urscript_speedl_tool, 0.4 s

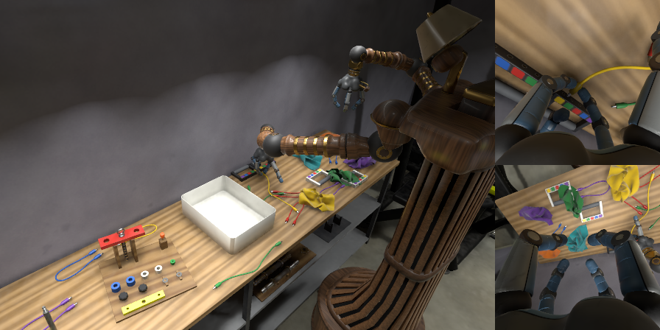R 573 686 1700, 2 100 8, -96 -1 28, 60, tips 0 -40 179, 40 0 179, 0 39 179, -39 0 179. L 153 1129 1676, -1 100 0, 69 1 -73, 162, tips 0 147 155, 15 0 178, 0 -34 132, -15 0 178. Base. Camera 1170, 3 54 84, 100 -5 0

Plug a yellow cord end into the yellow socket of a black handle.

speedl(in_tool([0.000, 0.000, 0.000, 0.00, 0.00, 0.00]), a=5) # right
rq_move(177) # right
set_thumb([0.000, 0.000, 0.000]) # right
set_index([0.000, 0.000, 0.000]) # right
set_middle([0.000, 0.000, 0.000]) # right
set_ring([0.000, 0.000, 0.000]) # right
speedl(in_tool([0.004, -0.026, 0.039, -0.01, 0.03, 0.00]), a=5) # left
rq_move(44) # left
set_thumb([0.000, 0.000, 0.000]) # left
set_index([0.000, 0.000, 0.000]) # left
set_middle([0.000, 0.000, 0.000]) # left
set_ring([0.000, 0.000, 0.000]) # left
set_base([0.000, 0.000, 0.000])
